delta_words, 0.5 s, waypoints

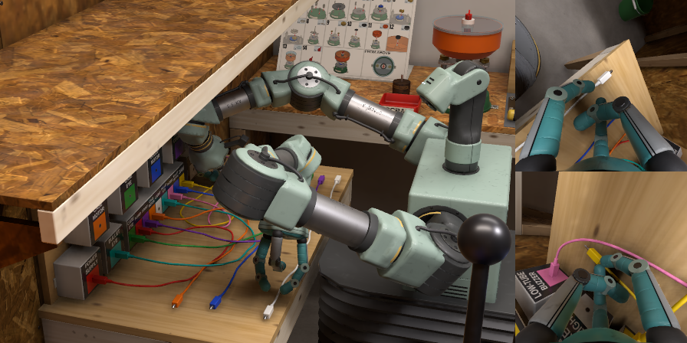R -94 831 1772, 28 81 52, -38 59 -71, 14, tips 0 28 101, 9 2 143, -8 2 143. L 22 803 1242, -18 81 -56, -25 -59 -77, 29, tips 0 -28 102, 17 -10 146, -17 -10 146. Base. Camera 846, 0 42 91, 100 1 0

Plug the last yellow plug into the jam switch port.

R right 8 up 45 near 7 ccw 27 close 14t500500501i492500496m509499495 L tipaway 0 open 1t500500500i500500500m500500500 B500500500
